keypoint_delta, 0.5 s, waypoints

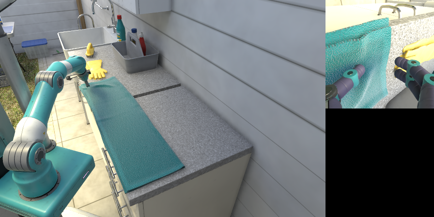R -460 651 1185, -11 79 61, -41 -59 69, 39, tips 0 -27 122, 10 26 123, -10 26 123. Camera 1578, 0 58 81, 100 0 0

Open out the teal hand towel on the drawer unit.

R532429451521518450526534475t500499500i500500500m500500500
